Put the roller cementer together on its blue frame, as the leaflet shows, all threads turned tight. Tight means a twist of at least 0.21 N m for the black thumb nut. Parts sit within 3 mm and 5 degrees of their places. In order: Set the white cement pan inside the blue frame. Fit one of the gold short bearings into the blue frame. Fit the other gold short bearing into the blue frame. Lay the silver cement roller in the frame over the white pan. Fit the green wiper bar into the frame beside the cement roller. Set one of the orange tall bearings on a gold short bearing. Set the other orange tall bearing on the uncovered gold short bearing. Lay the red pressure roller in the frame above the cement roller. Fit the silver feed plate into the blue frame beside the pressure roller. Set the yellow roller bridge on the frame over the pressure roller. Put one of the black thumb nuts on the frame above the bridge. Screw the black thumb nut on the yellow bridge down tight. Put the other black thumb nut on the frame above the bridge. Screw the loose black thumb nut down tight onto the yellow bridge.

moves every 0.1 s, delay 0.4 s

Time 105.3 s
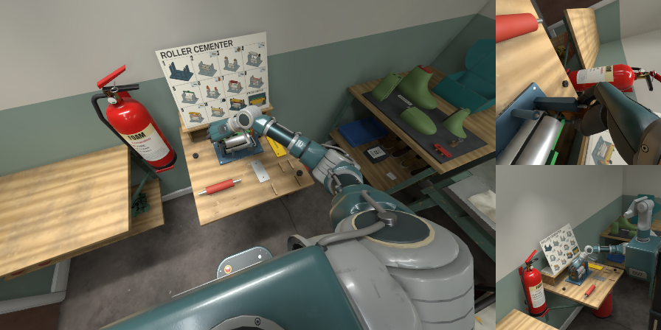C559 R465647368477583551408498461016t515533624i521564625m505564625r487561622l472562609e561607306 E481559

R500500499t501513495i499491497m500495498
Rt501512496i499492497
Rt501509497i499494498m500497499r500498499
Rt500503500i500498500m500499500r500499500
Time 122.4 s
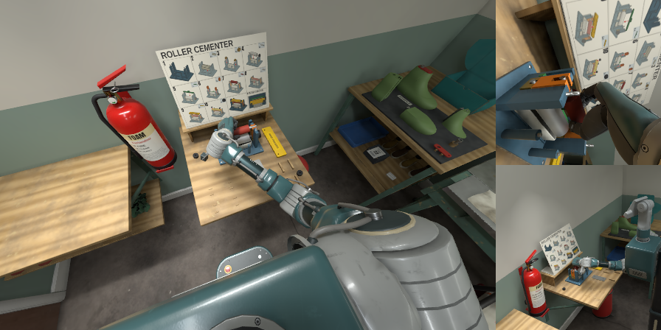C559 R483645376550574546454478586029t514524624i524567626m506568625r490543556l478542551e539627287 E481559

R499501499
hold
hold
hold
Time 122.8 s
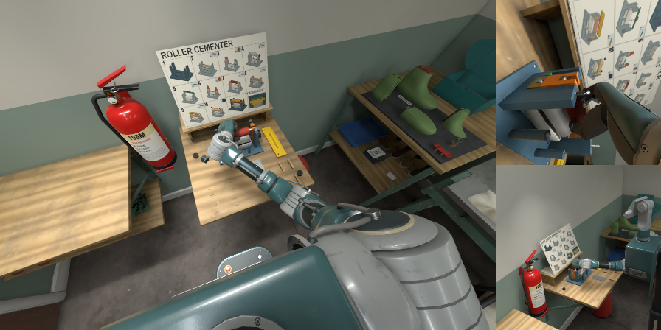C559 R483647376550574546454478586029t515524624i524567626m506568625r490543556l478542551e539627287 E481559

Rt501523493i498488496m500489496
R500499499t500508498i499496499m500496499
Rt500499500i500501500m500501500
Rt500499500i500501500
Rt500499500i500502500m500502500
Rt500499500i500502500m500503500
Rt500496500i500507500m500506500r500499501l500499501
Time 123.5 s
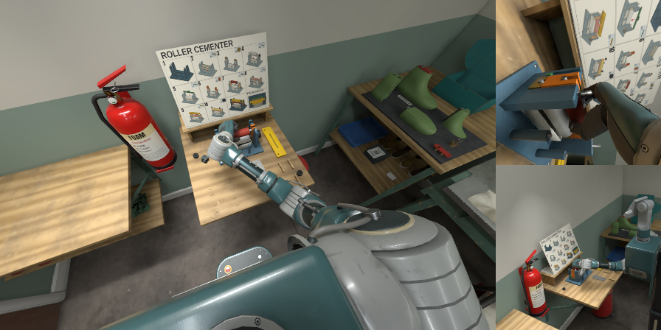C559 R483648376550574546454478586031t515522624i523568626m506569625r490543556l478542551e539627287 E481559

Rt500493500i500508500m500507500r500499502
Rt500495500r500498506l501498505
Rt500498500r500499504l501499504
R499498498l501498504
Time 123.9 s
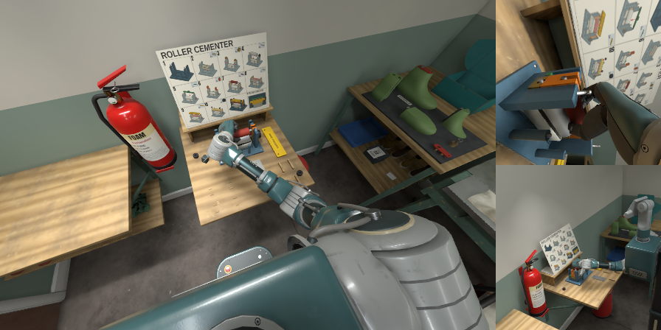C559 R483647377549574546454478586037t515520624i524571626m506572626r490543556l478542551e539627287 E481559

R499488498r500498503l501498503
R499478498r500498503
R500476498499502502500r500499503l500500502
R502482497498505503500r500500502
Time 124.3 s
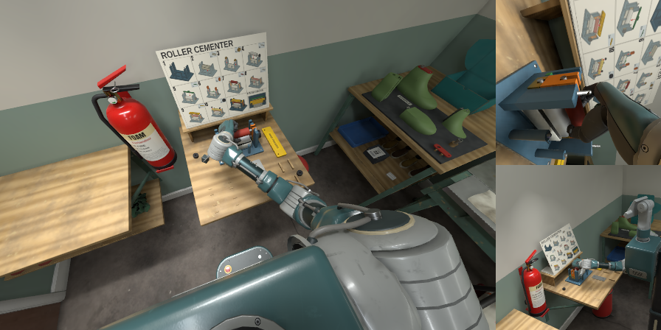C559 R483647376550574546454478586047t515516624i524578626m506578626r490541561l479540555e539627287 E481559

R501490498
R500496499500502501500r500501502l500501501
hold
hold
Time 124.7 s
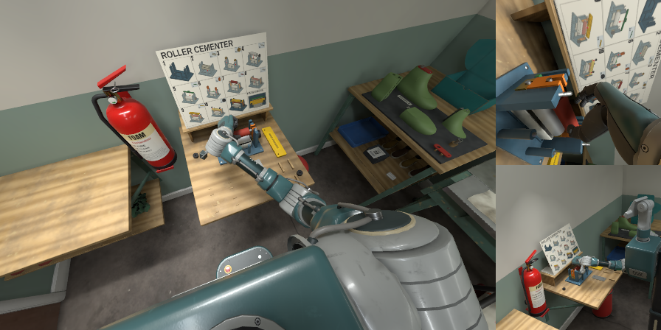C559 R484640376549576543457478587047t515516624i524578626m506578626r490539564l479538558e537626288 E481559

R499499498
Ri500501500m500499499
Rt500494501i498508501m500489495
Rt500484502i495518501m499474480
Rt501479500i494521499m500468460
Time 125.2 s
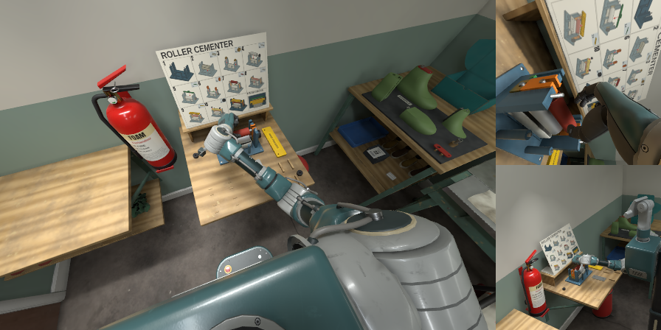C559 R484639376549576542459478588047t515516624i524578626m506578626r490540566l478539559e537626288 E481559

Rt500478498i494517498m501479461
Ri496511497m501492471
hold
Rm500499494
Rm500500497
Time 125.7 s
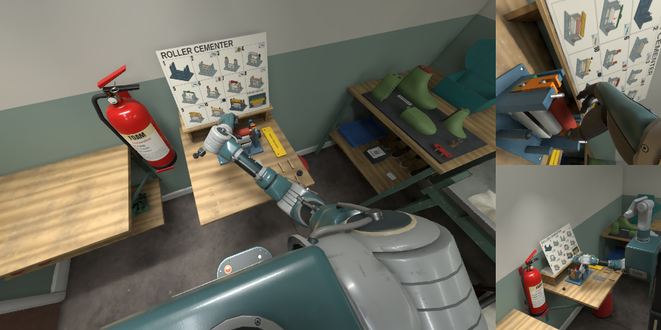C559 R484639376549576542459478588059t515499626i518597626m505547596r490540566l478539559e537626288 E481559

hold
Rm500500499
hold
R501499497499502501500t500510502i499491502e503498505
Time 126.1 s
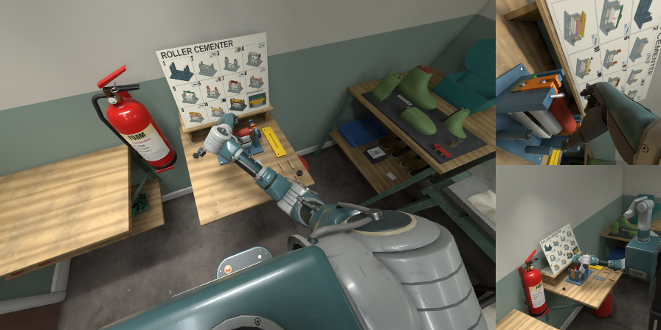C559 R484639376549576542459478588072t515488623i515605624m506544576r490540566l478539559e537626288 E481559

R504498495498505504500t500516501i499485501e506496508
R507497492497509506500t501515499i500485498e505496506
R510497488497513509500t500511494i500489493e499500499
R511497486497515510500t500510488i500490486e498502497
R512497485497516511500t500509486i500496492e503500501
R512496485497516511500t500503494i500496493e503500500
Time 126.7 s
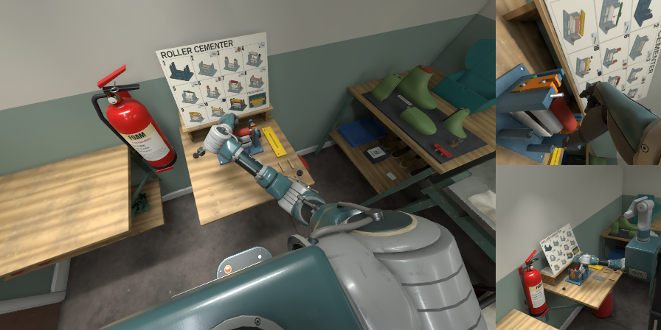C559 R485638375548579539463478590054t515499625i515593626m506544574r490540566l478539559e539625290 E481559

R513497485497516512500t500502498
R513498484497516512500t500503500i501495498m500500499r500500499
R513499484498516512500t500501498i500500501m501500500r499500500
R513499485499516512500t500503498i500498500m500500499r500500499
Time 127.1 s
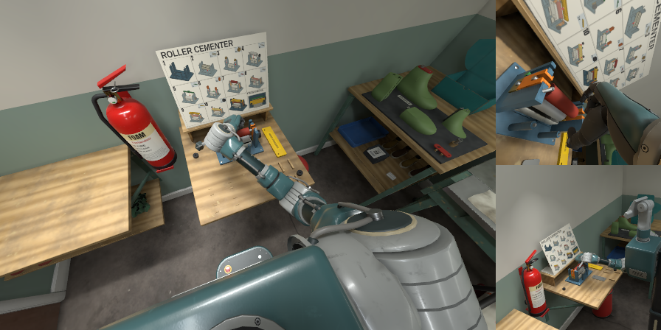C559 R490638369543587525486479597035t515513612i515582614m506544574r490540566l478539559e539625289 E481559

R514500484500516512500t500505498i500496499m500500497r500500497l501500497
R514501484501515512500t500506499i501495499
R514502483501515511500m500500497r500500497
R513502484501516511500t500501500i500499500m500500497r500500497l501500498
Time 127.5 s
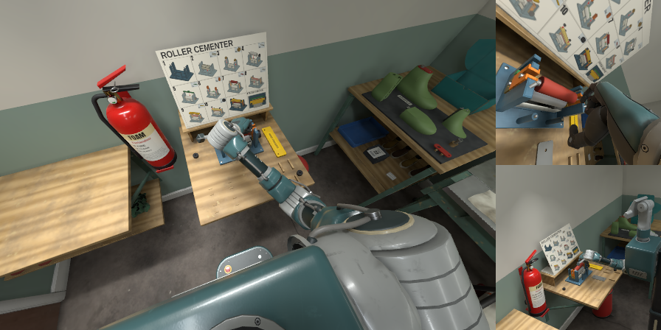C559 R495637363531594514511482598032t515514611i515579612m506544574r490540566l478539559e538628284 E481559

R513503483502516512500m500500497l501500498
R513505483503516512500t500499500i500501500m500500497r500500497l500500498
R514507483504515512500t500494499i499505498m500500506r500500504l500500504
R513508484504515511500m500500506e503506476
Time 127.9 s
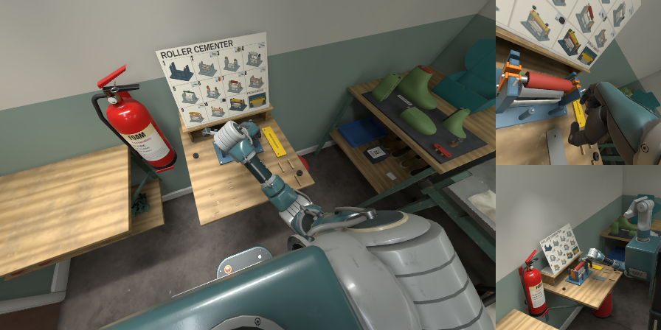C559 R500638357517598510534485593024t515520609i516575611m506544570r490540562l479539556e538632277 E481559

R512509484505515511500m500500506l500500504e503506475
R511511485506516511500t500498500r500500502l500500502e502506473
R510514486507516511500
R509515487507515510500e505503473
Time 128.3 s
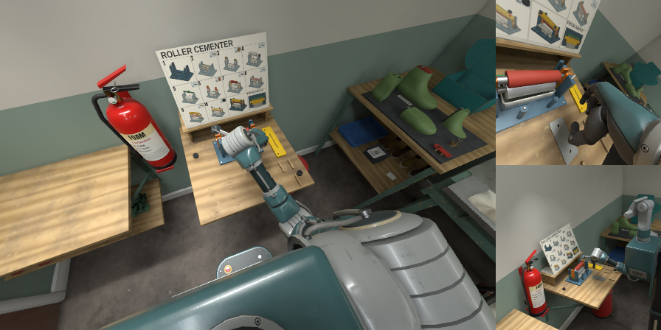C559 R505641351502599512556489582028t515517609i516577610m506543571r490540562l479539556e538635267 E481559

R508517488507515510500e515501480
R507518490508515509500e522500487
R505519492509514508500e521499489
R503518494508513507500e517499491
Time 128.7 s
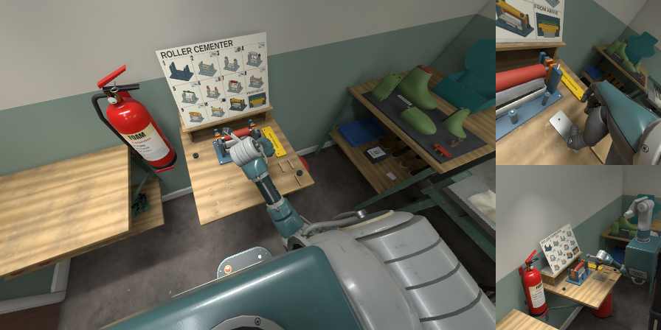C559 R509645346489597521574494567033t515514609i515580609m506543574r490540566l479539560e539637255 E481559

R501515495507511507500e515498495
R500512497506509505500e513498500
R500509498505506503500e510499501
R500506499503504502500e506499501
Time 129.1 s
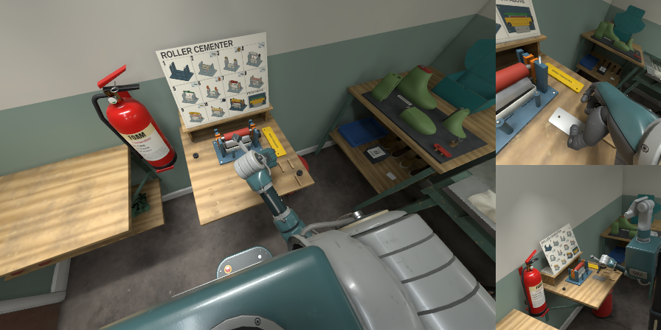C559 R511653343483592534586497551033t515514609i515580609m506543574r490540566l479539560e547637250 E481559

Re503499501
hold
hold
R500510498
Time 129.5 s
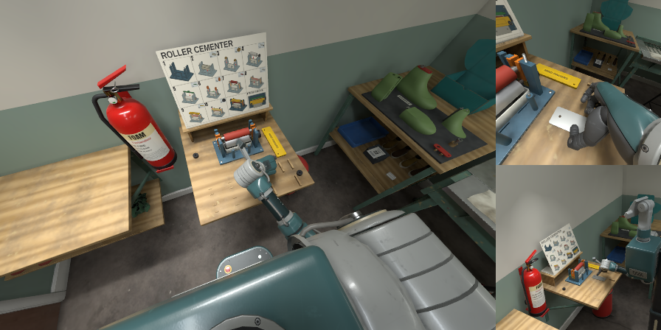C559 R512657343481588543591500541033t515514609i515580609m506543574r490540566l479539560e551636250 E481559

R500521498
R500528497e504500495
R499526498e508499501
R499522499e508499502
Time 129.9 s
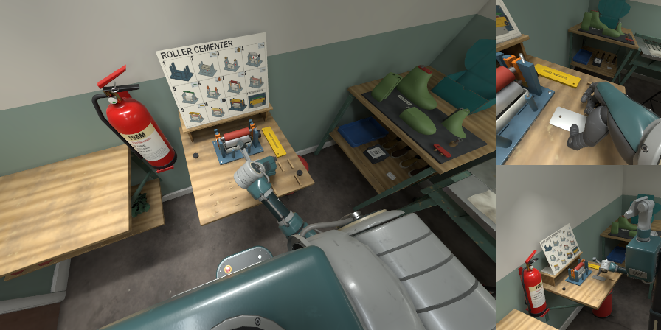C559 R512659343481588544592500540033t515514609i515580609m506543574r490540566l479539560e551636250 E481559

R500516499
R499508499
hold
hold
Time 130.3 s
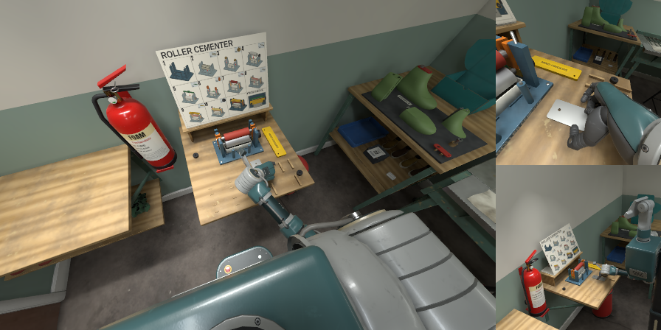C559 R512670342481588544592500540033t515514609i515580609m506543574r490540566l479539560e553636250 E481559

hold
R499500499
R499502499
R499503499
R500504499
R500504498
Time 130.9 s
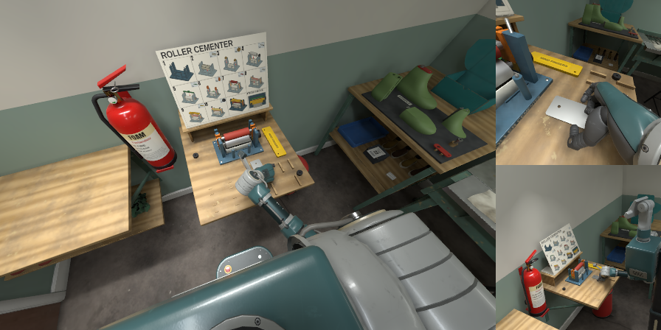C559 R512672342481588543592500540033t515514609i515580609m506543574r490540566l479539560e553636249 E481559

hold
R500504499
Ri500501501
Rt499500501
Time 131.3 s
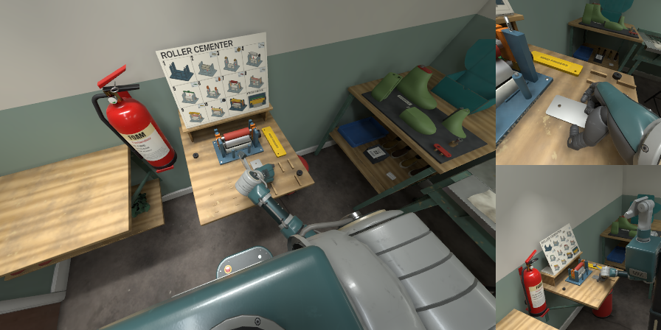C559 R512673343481588544592500540033t515514608i515579609m506543574r490540566l479539560e553636249 E481559

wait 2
Rt500505499i500495499
Rt500505498
hold
Rt499499500i500501500
Rt499502501i500499500m500500498r500501499l500500499
Rt499503500i500498499m500500497r500500497l500500497
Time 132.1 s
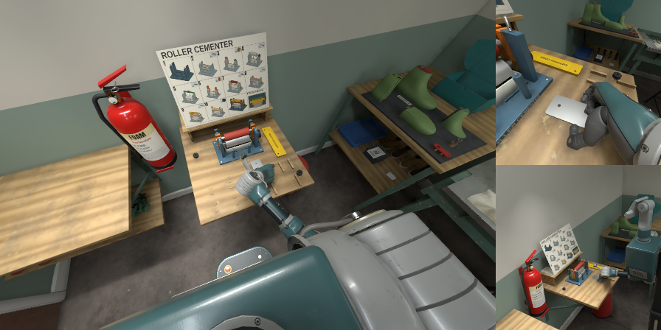C559 R512673343481588544592500540030t516516608i516578609m506543574r490540566l479539560e553636250 E481559

Rt500505499i501495499m500500497l501500497
Rm500500497r500500497
Rt500505499m500500497r500500497l501501498
Rm500500497l500500498
Rm500500497r500500497l500500498
